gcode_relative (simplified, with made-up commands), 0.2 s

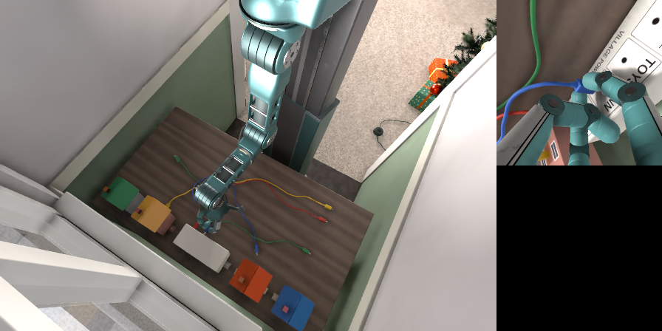R 405 44 44, 46 9 -88, 87 18 47, 21, tips 0 30 107, 11 7 154, -12 7 154. Base. Camera 463 308 1083, -29 -29 -91, -70 72 -1

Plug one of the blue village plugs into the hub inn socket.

G91 G1 X3.2 Y1.3 Z0.0 A0.0 B0.0 C0.0 S6.1
